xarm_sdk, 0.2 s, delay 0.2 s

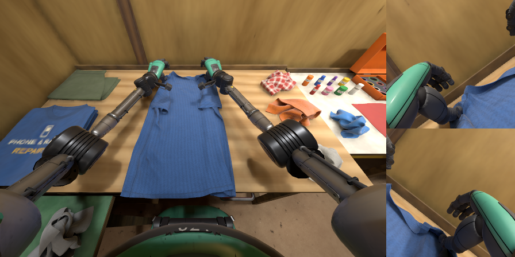R 813 -61 878, 71 22 -67, 63 22 74, 45, tips 15 17 124, 21 77 125, 4 77 125, -12 77 121, -27 79 109. L 809 147 872, 72 -16 -68, -66 16 -74, 45, tips 15 -16 125, 21 -77 126, 4 -77 125, -12 -77 122, -28 -80 109. Base. Head 0 46. Camera 142 0 1267, 59 0 -81, 0 -100 0
right.set_servo_cartesian([813.1, -61.4, 878.0, 132.1, 0.7, 108.0])
right.set_gripper_position(399)
right.move_thumb(15.0, 16.9, 124.3)
right.move_index(21.1, 76.7, 125.1)
right.move_middle(3.7, 77.1, 125.1)
right.move_ring(-12.0, 76.9, 121.3)
right.move_little(-27.3, 79.2, 109.0)
left.set_servo_cartesian([808.8, 146.9, 872.1, -132.6, 0.3, -103.2])
left.set_gripper_position(402)
left.move_thumb(15.0, -16.4, 124.5)
left.move_index(20.7, -77.1, 125.6)
left.move_middle(4.0, -76.5, 125.1)
left.move_ring(-12.2, -77.4, 121.5)
left.move_little(-28.0, -79.7, 109.4)
base.move(0.0, 0.0, 0.0)
head.move(0.0, 45.7)

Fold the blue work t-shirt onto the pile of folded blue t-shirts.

right.set_servo_cartesian([791.6, -66.4, 886.5, 135.4, 0.4, 109.3])
right.set_gripper_position(397)
right.move_thumb(14.9, 17.0, 124.3)
right.move_index(21.1, 76.5, 125.0)
right.move_middle(3.8, 77.0, 125.1)
left.set_servo_cartesian([787.5, 151.1, 882.3, -135.9, 0.4, -104.3])
left.set_gripper_position(405)
left.move_thumb(15.2, -16.3, 124.6)
left.move_index(20.7, -77.2, 125.6)
left.move_middle(4.0, -76.6, 125.1)
left.move_little(-27.9, -79.8, 109.4)
base.move(0.0, -0.1, 0.0)
head.move(0.0, 45.6)
